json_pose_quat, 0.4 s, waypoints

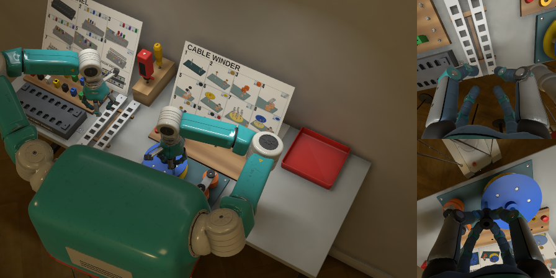R 320 -1 151, 0 0 -100, 96 29 0, 16, tips 0 -15 122, 15 0 122, 0 15 122, -14 0 122. L 406 304 185, -1 0 -100, 38 -92 0, 37, tips 0 25 123, 26 0 123, 0 -25 123, -26 0 123. Base. Camera -544 -460 1675, 53 21 -82, 37 -93 1
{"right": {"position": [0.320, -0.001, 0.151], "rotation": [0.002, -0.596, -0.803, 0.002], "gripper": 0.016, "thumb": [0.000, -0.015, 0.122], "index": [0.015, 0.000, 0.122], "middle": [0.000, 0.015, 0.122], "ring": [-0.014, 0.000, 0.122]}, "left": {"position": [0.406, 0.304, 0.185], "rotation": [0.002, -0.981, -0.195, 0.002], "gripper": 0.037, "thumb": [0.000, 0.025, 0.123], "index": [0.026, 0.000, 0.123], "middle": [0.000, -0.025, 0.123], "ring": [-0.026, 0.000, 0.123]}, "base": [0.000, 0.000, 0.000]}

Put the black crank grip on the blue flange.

{"right": {"position": [0.321, -0.003, 0.144], "rotation": [0.003, -0.594, -0.805, 0.004], "gripper": 0.001, "thumb": [0.000, -0.006, 0.118], "index": [0.002, 0.000, 0.115], "middle": [0.000, 0.001, 0.115], "ring": [0.000, 0.000, 0.115]}, "left": {"position": [0.406, 0.303, 0.185], "middle": [0.000, -0.026, 0.123], "ring": [-0.025, 0.000, 0.123]}}
